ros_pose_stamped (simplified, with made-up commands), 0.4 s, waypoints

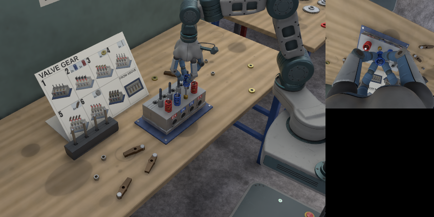R 520 101 211, 0 0 -100, 52 85 0, 23, tips 0 -21 157, 22 0 157, 0 22 157, -21 0 157. Base. Camera -34 1019 996, 44 -60 -67, -81 -58 -1
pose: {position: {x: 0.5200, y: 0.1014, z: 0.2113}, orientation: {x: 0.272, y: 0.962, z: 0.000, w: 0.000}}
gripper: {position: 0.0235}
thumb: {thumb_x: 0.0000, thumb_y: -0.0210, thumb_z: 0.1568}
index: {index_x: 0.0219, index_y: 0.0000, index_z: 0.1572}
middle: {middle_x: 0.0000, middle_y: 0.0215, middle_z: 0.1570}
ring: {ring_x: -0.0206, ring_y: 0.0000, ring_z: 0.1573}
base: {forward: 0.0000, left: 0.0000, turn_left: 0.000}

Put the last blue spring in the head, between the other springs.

pose: {position: {x: 0.5202, y: 0.1012, z: 0.1963}, orientation: {x: 0.272, y: 0.962, z: 0.001, w: 0.000}}
gripper: {position: 0.0085}
thumb: {thumb_x: 0.0000, thumb_y: -0.0123, thumb_z: 0.1528}
index: {index_x: 0.0072, index_y: 0.0000, index_z: 0.1500}
middle: {middle_x: 0.0000, middle_y: 0.0076, middle_z: 0.1502}
ring: {ring_x: -0.0056, ring_y: 0.0000, ring_z: 0.1500}
